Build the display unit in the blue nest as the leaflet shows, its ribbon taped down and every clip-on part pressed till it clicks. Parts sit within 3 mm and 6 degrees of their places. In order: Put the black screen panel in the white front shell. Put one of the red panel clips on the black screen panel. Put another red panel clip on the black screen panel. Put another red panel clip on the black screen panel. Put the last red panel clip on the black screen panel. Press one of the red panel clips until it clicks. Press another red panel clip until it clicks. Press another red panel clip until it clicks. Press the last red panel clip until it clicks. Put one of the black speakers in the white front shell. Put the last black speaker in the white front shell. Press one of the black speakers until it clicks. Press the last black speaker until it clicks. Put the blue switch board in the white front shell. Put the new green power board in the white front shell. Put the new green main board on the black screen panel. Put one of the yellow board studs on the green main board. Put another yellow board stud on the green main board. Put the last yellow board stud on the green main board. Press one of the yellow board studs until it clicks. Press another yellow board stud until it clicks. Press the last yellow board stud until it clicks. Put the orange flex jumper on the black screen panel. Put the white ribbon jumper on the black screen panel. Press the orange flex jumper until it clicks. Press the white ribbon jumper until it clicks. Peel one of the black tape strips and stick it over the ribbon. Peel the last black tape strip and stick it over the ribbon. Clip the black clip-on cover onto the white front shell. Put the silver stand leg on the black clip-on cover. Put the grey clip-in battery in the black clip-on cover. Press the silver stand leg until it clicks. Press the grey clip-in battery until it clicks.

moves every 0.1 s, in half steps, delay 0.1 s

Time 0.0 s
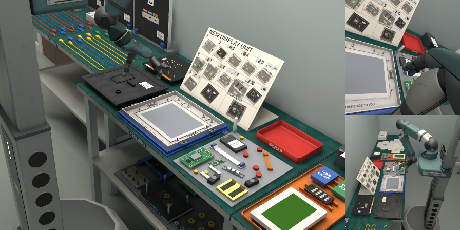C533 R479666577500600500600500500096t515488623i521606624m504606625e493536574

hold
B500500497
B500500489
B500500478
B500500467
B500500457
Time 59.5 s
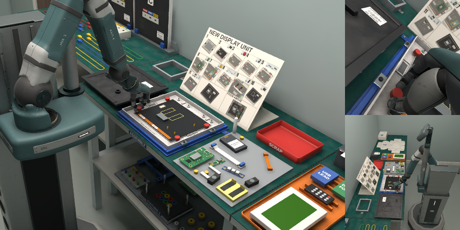C533 R475718609495600506577500564012t515526625i516562626m506544569e433586559

R500482500t500471500i499532500
R497470497497498501500t500468498i500534498m500500502
R479470478484492508500t500478498m500500503
R462476461472488516500m500500503
R457480456471486518500
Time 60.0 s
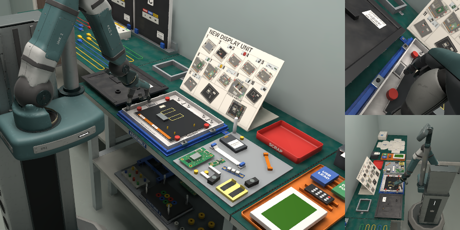C533 R472713606491600498574508567070t515490623i515605624m506544573e427581553

R461486462473486517500
R477500477482490512500
R492516492
R498526495496500505500
R497530492493502506500
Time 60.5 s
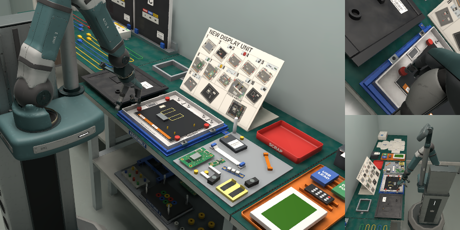C533 R465712599482597481567526570072t515488623i515605624m506544574e425580551

R495534487490502509500
R495544485486502512500
R499546487i501497501
hold
hold
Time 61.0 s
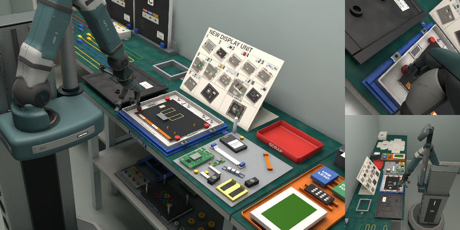C533 R465714598483597483567524570072t515488623i515607623m506544574e426580552

Ri501497501
R497542486
hold
Ri502497501
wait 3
Ri502497501
hold
Ri503496501
hold
R499526491483500515500
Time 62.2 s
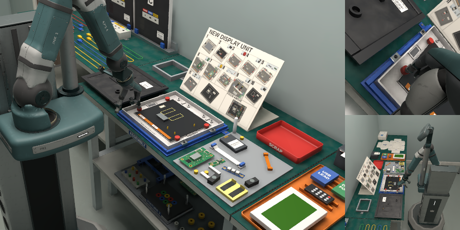C533 R465714598484597484568523570072t515488623i515606623m506544574e426580552

R502502501490498509500
R517484516493500506500
R540474534i502499500
R564480550496502505500i499505498
R581494561497504503500i498507498
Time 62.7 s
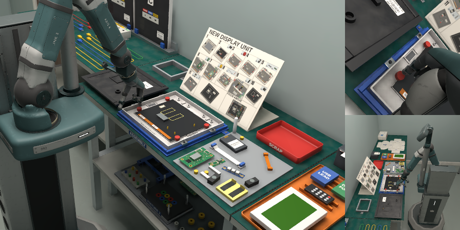C533 R471710603483597482567525569068t515488623i518598626m506544574e428582554

R582500564
R579500561500502500500
R567502552501502498500
R549502538
R526504521
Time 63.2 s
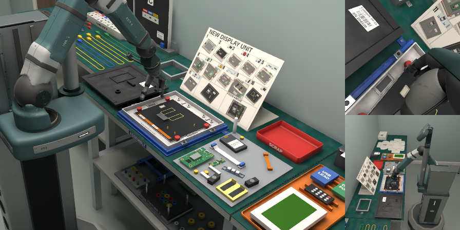C533 R491710619481596481569527567071t515488623i516604624m506544574e439591563

R510508508
R502512501
R500512500
R499516497499502502500
R497522492496502505500
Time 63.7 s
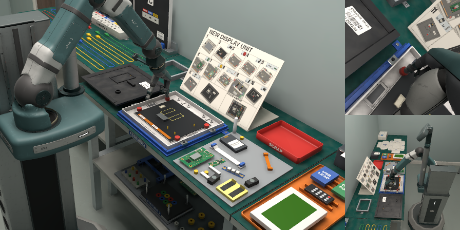C533 R494712621481596481569526567071t515488623i516604624m506544574e441593564

R496532490492500508500
R495544485489500511500i499501499
R495548485488502512500
hold
hold
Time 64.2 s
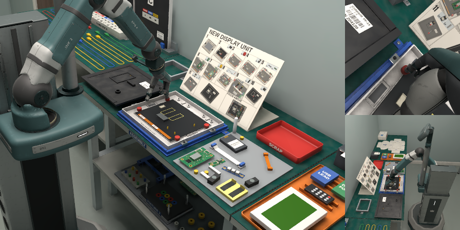C533 R493713621481597482570526567071t515488623i515605624m506544574e441593565

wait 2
Ri500502499
R498544484
hold
Ri500503499
R498544484
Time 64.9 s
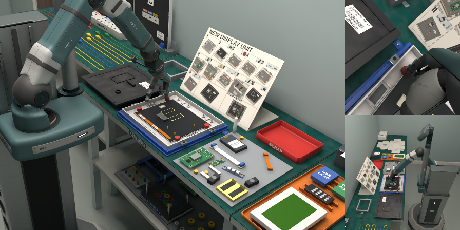C533 R493713621483597483570524567071t515488623i515605624m506544574e441593565

hold
hold
R504518495489500511500
R510496496496500505500i500500499
R531482472496508505500
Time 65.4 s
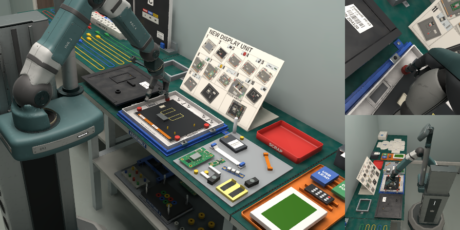C533 R493713621483597484570523568072t515488623i515605624m506544574e440592564

R551474439496518505500
R568482414497522503500i500502499
R577494402497524503500i500503499
R579500398499526502500
R580502397500528500500
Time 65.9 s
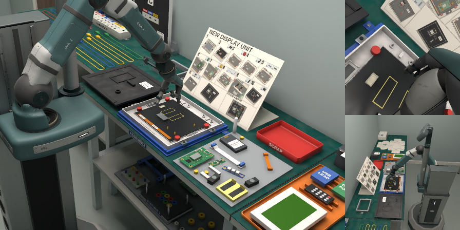C533 R509709602478597486580526554070t515488623i515603625m506544574e446591554

R579502398500526500500
R574502405500522500500
R558500422500518500500
R541500443500512500500
R521506470
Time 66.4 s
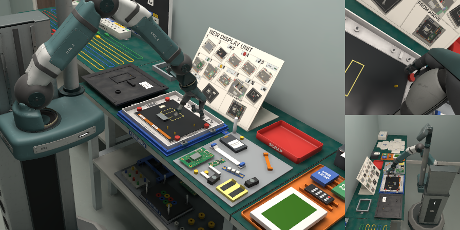C533 R527709579475597491590526535071t515488623i515605624m506544574e453593546

R507512488
R502512496
R501512498500500500500
R497520497498502504500
R494526493497502507500
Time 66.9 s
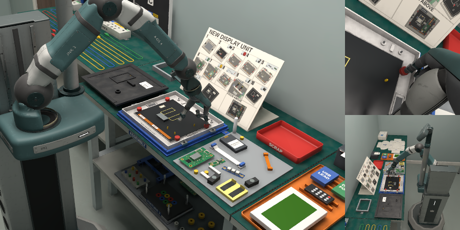C533 R528712577475596491590527534071t515488623i515605624m506544574e455595546

R491536490495500511500
R489546489494500515500
R489546489
R491546490493502517500
Ri500498501
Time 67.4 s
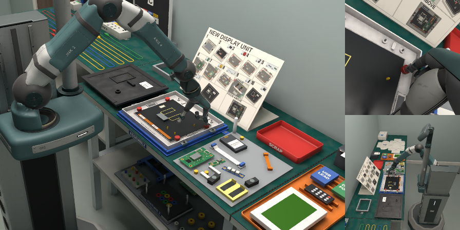C533 R528713576476597491591525534072t515488623i515607623m506544574e456595546

hold
R493540491i501497501
R500518496495500513500
R501496498498500506500
R479482483498502506500
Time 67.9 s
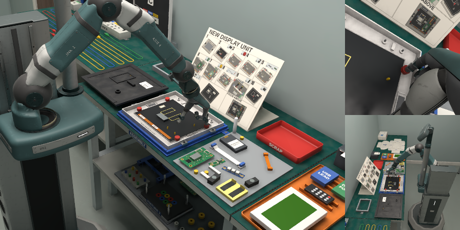C533 R528713577478597492591523534072t515488623i515606623m506544574e454594545

R449474462498504506500
R428482444498506504500i500501500
R419494439498506504500
R417500440498508504500
R420502441499508502500
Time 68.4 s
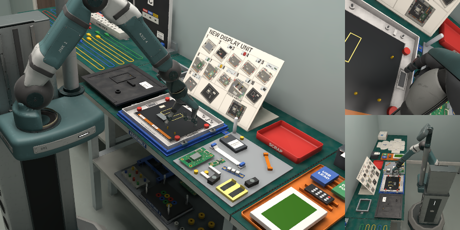C533 R511709565476597492592525530072t515488623i516606624m506544574e442584538

R439502453499506502500
R461502469499504502500
R481506483
R494510493
R501512498
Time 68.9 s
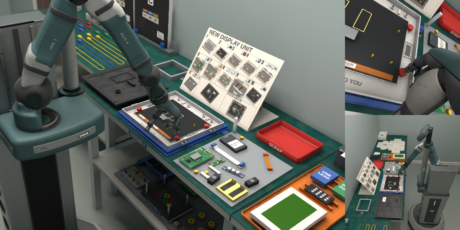C533 R499710556475597493593526525072t515488623i516605624m506544574e437581535

R501514498
R497520497498500504500
R495526496499502508500
R492534492497502512500
R489544489495500517500
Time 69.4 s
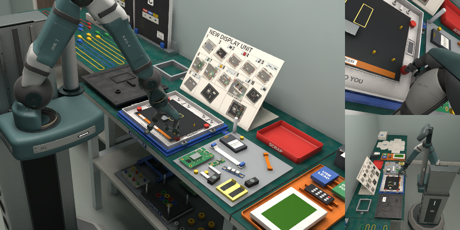C533 R499713556475596493593526525072t515488623i515606623m506544574e440582536

R489546489
Ri500498501
hold
Ri501497501
R496538490495502524500t500510502i501492503
